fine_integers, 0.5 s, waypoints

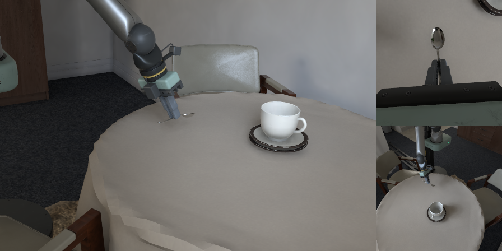R 422 -534 808, 39 -13 -91, 24 -94 23, 5. Base. Camera -193 -1518 1295, 51 76 -41, 84 -55 3
42161,-53399,80798,28744,4193,5548,496,0,0,0

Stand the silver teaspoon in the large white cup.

50596,-59096,86573,24132,9569,1860,0,-2,0,0
